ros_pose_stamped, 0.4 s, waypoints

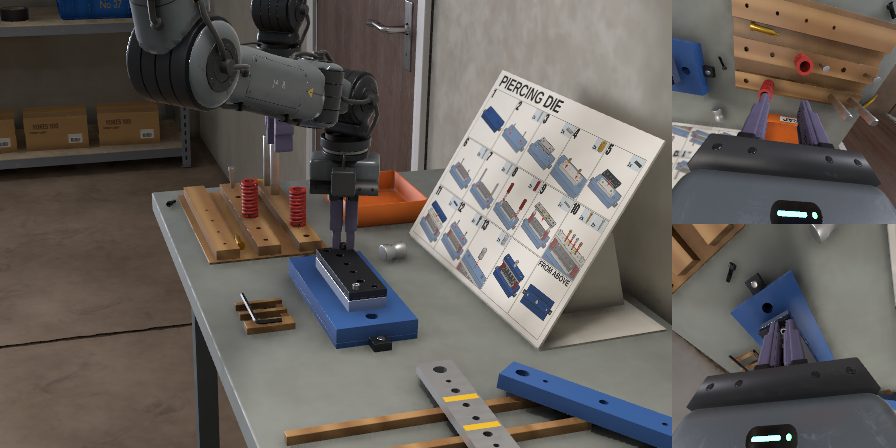R 356 63 72, 0 0 -100, 94 -35 0, 8. L 323 301 154, 0 -1 -100, -1 100 -1, 40. Base. Camera -58 -1219 605, 28 89 -35, 96 -29 1
right_pose: {position: {x: 0.3558, y: 0.0626, z: 0.0725}, orientation: {x: -0.822, y: -0.570, z: 0.002, w: 0.001}}
right_gripper: {position: 0.0085}
left_pose: {position: {x: 0.3226, y: 0.3009, z: 0.1537}, orientation: {x: 0.003, y: -1.000, z: 0.003, w: 0.001}}
left_gripper: {position: 0.0402}
base: {forward: 0.0000, left: 0.0000, turn_left: 0.000}

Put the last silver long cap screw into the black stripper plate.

right_pose: {position: {x: 0.3560, y: 0.0637, z: 0.0729}, orientation: {x: -0.895, y: -0.445, z: -0.002, w: 0.002}}
right_gripper: {position: 0.0185}
left_pose: {position: {x: 0.3228, y: 0.3015, z: 0.1541}, orientation: {x: 0.003, y: -1.000, z: 0.003, w: 0.001}}
base: {forward: 0.0001, left: 0.0002, turn_left: 0.000}
